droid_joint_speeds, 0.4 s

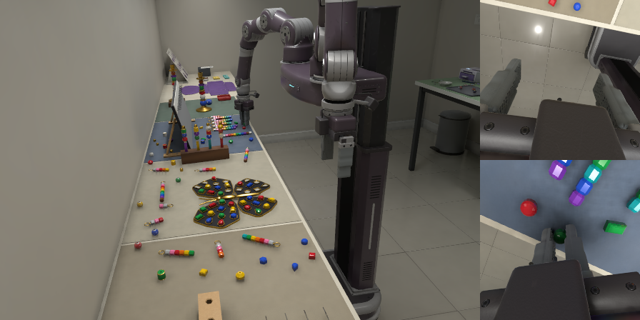R joints 68 74 19 67 0 20 -108, 227 -592 19, 0 0 -100, 66 -75 0, 16. L joints 71 22 26 113 0 19 -72, 162 490 241, 0 0 -100, 0 -100 0, 94. Torso joints 861. Base. Camera 470 1239 599, -10 -91 -40, -99 14 -6

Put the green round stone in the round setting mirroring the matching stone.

[-0.15, -0.63, 0.24, 0.64, 0.01, -0.22, 0.10, 1.00, 0.00, 0.00, 0.00, 0.00, 0.00, 0.00, 0.00, 0.00, 0.000, 0.000, 0.000, 0.000]
